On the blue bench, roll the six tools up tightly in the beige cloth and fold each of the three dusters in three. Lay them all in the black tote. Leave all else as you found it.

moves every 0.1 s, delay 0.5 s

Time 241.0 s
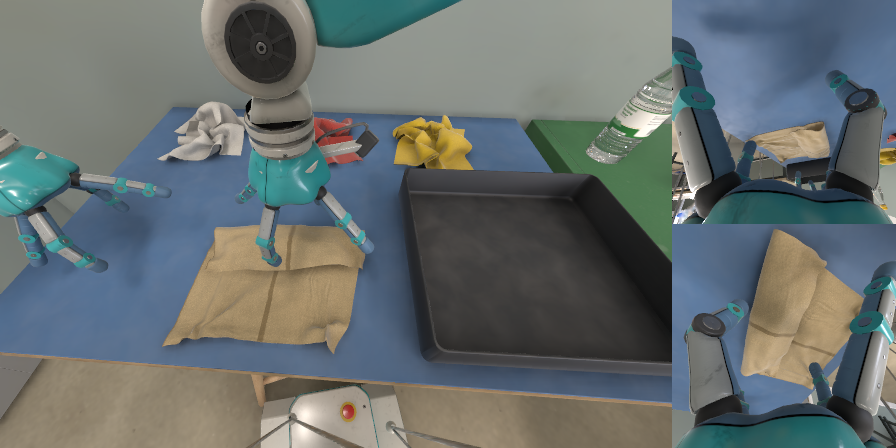C551 R488566300500600499463499407098t500444624i596500609m500555623r406500610e554484301 L420570300535594495459519589110t500562623i596500609m500439623r404500608e369490244 E491552

R495500501500493500500 L494501501499494498500
R497499500500496500500 L497500500499497499500
hold
hold
hold
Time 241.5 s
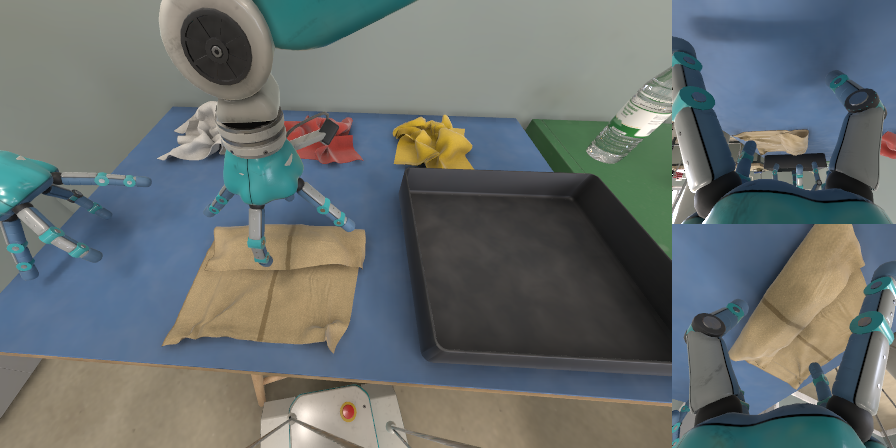C551 R481567301499600500492500400098t500444624i596500609m500555623r406500610e547485299 L413572301545589497444531577110t500562623i596500609m500439623r404500608e369491242 E491552

Rt500508500i503500497m500492500
hold
Rm500493500
Rt500504499i503500497m500496500
hold
hold
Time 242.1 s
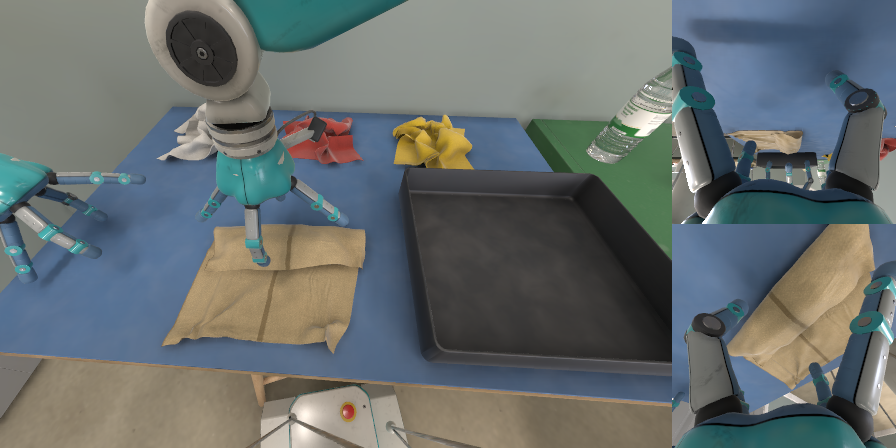C551 R480567302500600499497499400098t500444624i596500609m500555623r406500610e546485299 L412572302546589497442532574110t500562623i596500609m500439623r404500608e369492241 E491552

Ri502500497
Ri502500497
hold
hold
R500502500i503500497
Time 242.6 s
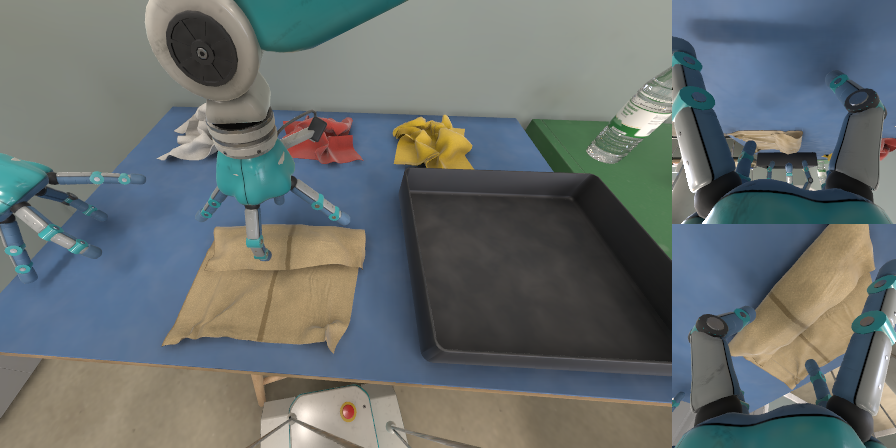C551 R480567302500600499497499400080t500454623i599500606m500547623r406500610e546485299 L412572302546589497442532575110t500562623i596500609m500439623r404500608e369492241 E491552

R500506500i503500497
R500510500
R499513501i502500497
R499513501
R499511501i502500498
R499508500
R500505500i503500497
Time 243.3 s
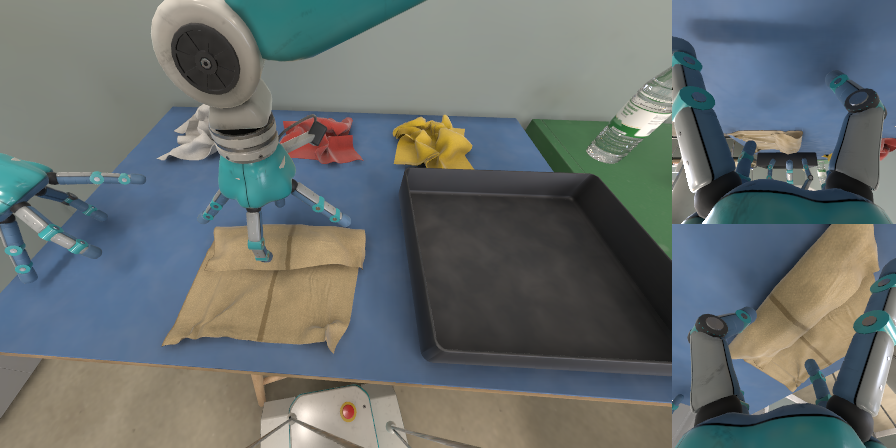C551 R480570302500600500497499400080t500454623i600500605m500547623r406500610e545487298 L412572302546589497442532575110t500562623i596500609m500439623r404500608e369492241 E491552

R500502500
R500500500
hold
hold
R501499500
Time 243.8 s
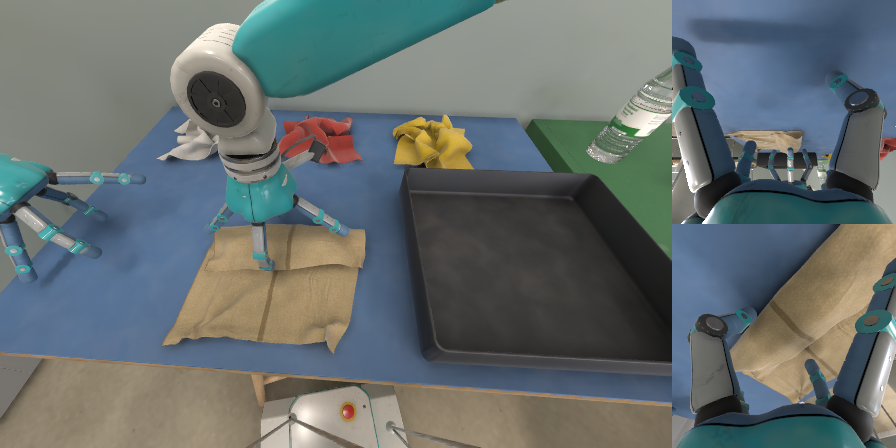C551 R480576303500600499497499400080t500454623i601500603m500547623r405500610e544491296 L412572302546589497442532575110t500562623i596500609m500439623r404500608e369492241 E491552

R501500501
R500502502
R499503502
R500503501
R500504500
R500504500
R500503500
